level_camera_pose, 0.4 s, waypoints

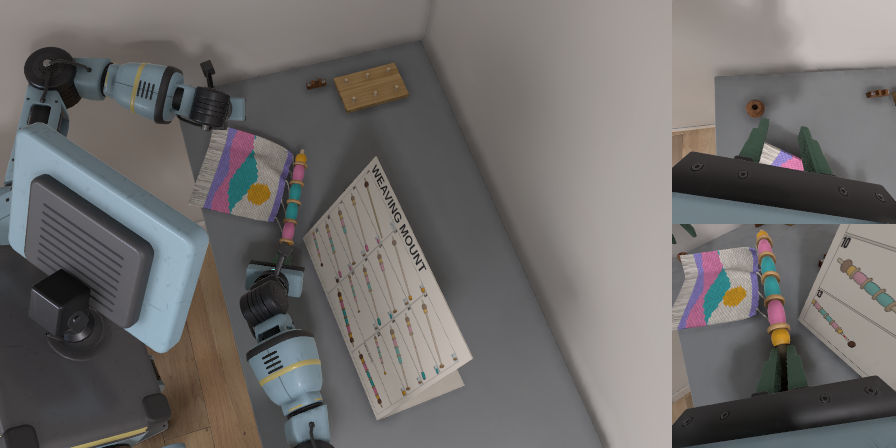R -66 1413 593, 12 68 72, 99 -2 -15, 10. L -206 1369 941, 3 84 55, 100 -2 -3, 41. Base. Camera 1440, 3 90 43, 100 -3 0
R484853398512568572599498485010 L449842485503584555600498497041 B500500500

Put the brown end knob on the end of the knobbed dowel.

R483853398512568572599498485000 L436844491491562578599502510041
